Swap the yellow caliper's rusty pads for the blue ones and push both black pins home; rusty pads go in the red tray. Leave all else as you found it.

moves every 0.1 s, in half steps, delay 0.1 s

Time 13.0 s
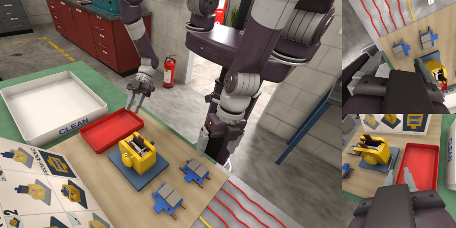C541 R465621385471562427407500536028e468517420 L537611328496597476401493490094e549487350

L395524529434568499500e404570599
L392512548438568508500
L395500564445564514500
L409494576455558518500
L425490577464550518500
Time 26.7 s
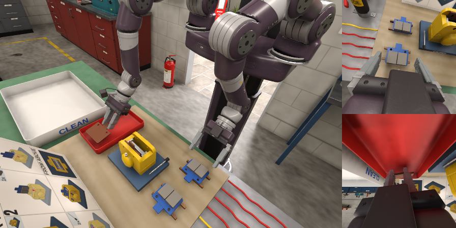C541 R439640379455580461577513438026e474525408 L536631338449567446427500569094e539531355

R503516501
R503508501
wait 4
R503496501
R504496500
hold
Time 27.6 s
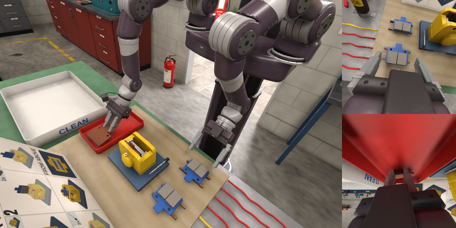C541 R440643379455580461577513438026e474527407 L536631338449567446427500569094e539531355

hold
hold
R500496500500500500518
hold
R503498501
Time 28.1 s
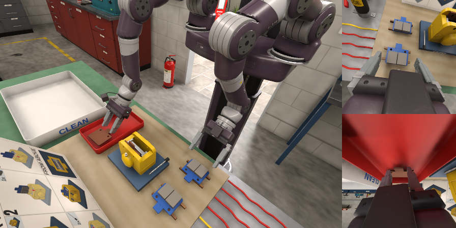C541 R440643379455580461577513438044e474527407 L537631338449567446427500569094e539531355

hold
R503492503
R507482506500498500500
R510460509504492505500
R513432514509480511500
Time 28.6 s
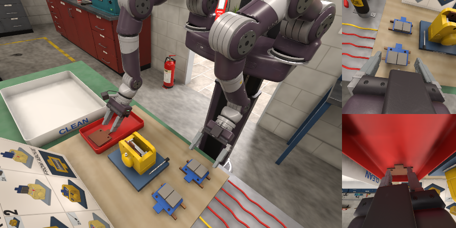C541 R440640380456580460578513439044e474525408 L536631338449567446427500569094e539531355

R517418510518462521500
R523418498529444531500
R530430484536430541500
R537448470540422546500
R540460462543418549500
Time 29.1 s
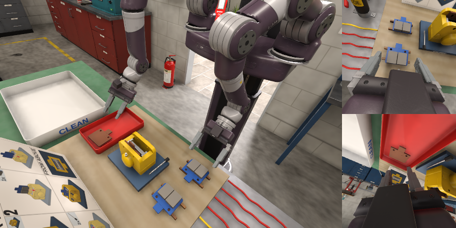C541 R446621379453578458588546487044e479507408 L537631338449567446427500569094e539531355

R541464460544416550500
R543464459544416550500
R545466458544418550500
R549472457544418550500
R552478450545418552500
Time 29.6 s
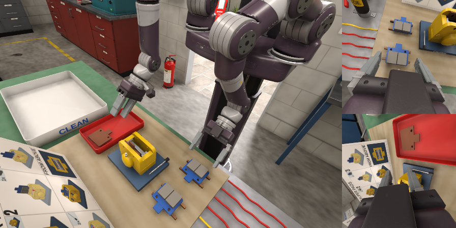C541 R457612367451574454537565566044e490500400 L537631338449567446427500569094e539531355

R557488446546420554500e550496454 Le498500501
R560494443546422554500
R562496442544422555500
R562496442543424553500
R551496453536438545500
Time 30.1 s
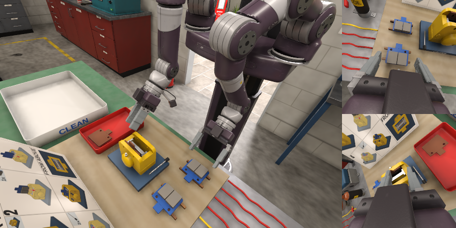C541 R473609351450571450452526584044e505499389 L537631338449567446427500569094e539531355

R536498469525456531500
R519500485514476518500
R508498494505490506500
hold
hold
